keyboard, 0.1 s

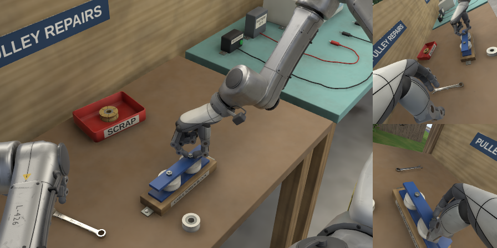R 16 787 880, -6 99 -13, -99 -5 11, 1, tips 18 38 122, 19 63 124, 7 49 68, -11 46 60. L -252 683 609, 0 100 0, -8 0 -100, 43, tips 14 -21 134, 26 -80 135, 7 -81 135, -11 -43 71. Base. Camera 861, 0 61 79, 100 -1 0

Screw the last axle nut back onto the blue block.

R> r1 q12 z3 thumb -1 -2 0 index 0 1 0
